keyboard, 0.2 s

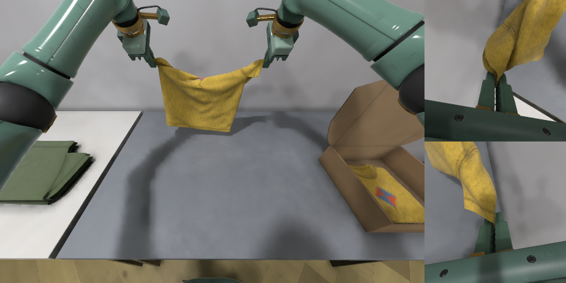R 186 153 535, 1 83 56, -1 -56 83, 3. L -204 150 531, 1 82 57, 1 57 -82, 4. Base. Head 0 45. Camera 497, 0 71 71, 100 0 0

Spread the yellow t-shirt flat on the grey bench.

R> f16 s5 x3 L> f16 s5 x3
